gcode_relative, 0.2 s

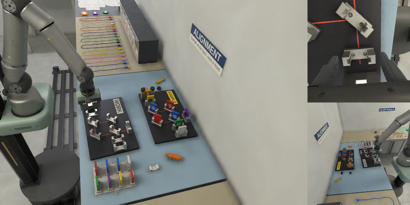R 354 -106 57, 0 0 -100, -100 -6 0, 70. Base. Camera 400 -961 869, 24 70 -67, 96 -27 7

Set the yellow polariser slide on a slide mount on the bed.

G91 G1 X5.6 Y-26.0 Z19.6 A0.0 B-0.1 C-0.2 S69.8
